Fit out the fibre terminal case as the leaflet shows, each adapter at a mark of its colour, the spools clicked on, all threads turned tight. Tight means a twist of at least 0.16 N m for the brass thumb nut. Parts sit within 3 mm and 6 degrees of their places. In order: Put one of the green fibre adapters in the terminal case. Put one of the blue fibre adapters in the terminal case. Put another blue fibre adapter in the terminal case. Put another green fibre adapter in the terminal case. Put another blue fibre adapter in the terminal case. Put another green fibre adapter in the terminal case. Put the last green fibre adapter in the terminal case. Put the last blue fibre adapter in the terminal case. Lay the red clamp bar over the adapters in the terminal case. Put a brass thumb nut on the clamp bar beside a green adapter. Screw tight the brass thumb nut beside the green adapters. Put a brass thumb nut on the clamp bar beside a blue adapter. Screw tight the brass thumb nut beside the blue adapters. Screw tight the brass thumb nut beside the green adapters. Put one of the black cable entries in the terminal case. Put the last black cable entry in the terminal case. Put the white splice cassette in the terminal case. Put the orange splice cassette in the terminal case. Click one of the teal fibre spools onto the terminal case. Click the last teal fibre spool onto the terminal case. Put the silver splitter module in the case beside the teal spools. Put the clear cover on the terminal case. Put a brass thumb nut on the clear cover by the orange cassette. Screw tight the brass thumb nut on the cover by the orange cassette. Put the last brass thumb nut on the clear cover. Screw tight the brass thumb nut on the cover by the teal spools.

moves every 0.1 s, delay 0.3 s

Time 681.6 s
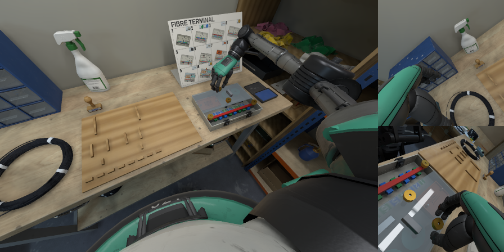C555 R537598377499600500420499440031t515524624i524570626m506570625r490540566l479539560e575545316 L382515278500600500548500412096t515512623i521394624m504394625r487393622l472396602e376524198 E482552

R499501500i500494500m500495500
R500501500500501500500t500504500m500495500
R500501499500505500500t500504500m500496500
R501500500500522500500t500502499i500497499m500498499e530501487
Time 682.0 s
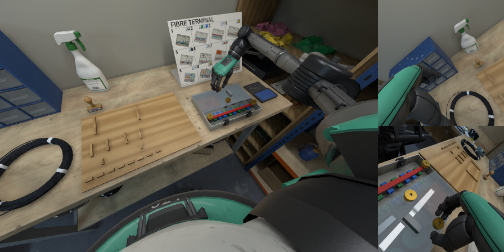C555 R537598377499600500420499440030t515524624i524569626m506569625r490540566l479539560e574545316 L382514278500600500548500412096t515512623i521394624m504394625r487393622l472396602e375524198 E482552

R501500500500541500500t500509498i499494498m500495498r500501498l500500498
R502499499500552500500t501512496i499492497m500494497r500500497
R501499499500554501500t501514496i498491497m500493497l501500497
R501499499500554501500i498491497m499493497r500500497l501501497
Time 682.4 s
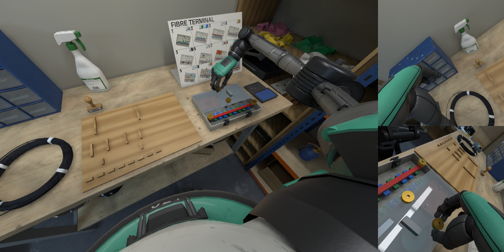C555 R537598377500600500413500450020t516529624i524564626m506565625r490540566l479539560e579545314 L382514278500600500548500412096t515512623i521394624m504394625r487393622l472396602e375524198 E482552

R500499499500553501500r500500497e534486472
R500499499500549501500t502512496l501500498
R500499499500545501500r500500497l500500498
R500499499500544501500t502511497l500500498
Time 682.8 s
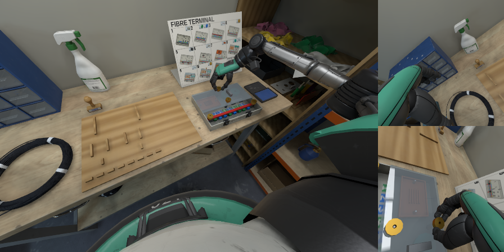C555 R537599377501600500403501522016t515532623i524563625m506564625r490540563l479539557e599545302 L382514278500600500548500412096t515512623i521394624m504394625r487393622l472396602e375524199 E482552

R500499499500544500500
R500499499500545500500t502510497r500501497l500501498
R500500500500548499500
R500500500500552499500t502509497i498492498m501494498l500501498
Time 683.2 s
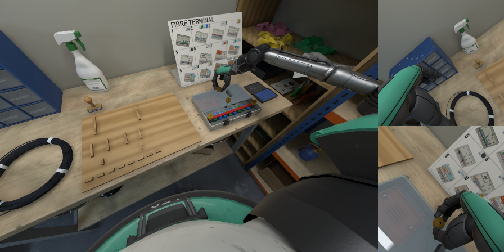C555 R537599377500600499437501578016t515532623i524563625m505564624r490540560l479540554e607541295 L382514278500600500548500412096t515512623i521394624m504394625r487393622l472396602e375524198 E482552

R501500500500554499500t501509497m501495498r500501499
R501500500500554499500l500501499
R501500500499554498500r500502499
R501500500499549498500t500507498i499495498m500497499r500501500e461510525
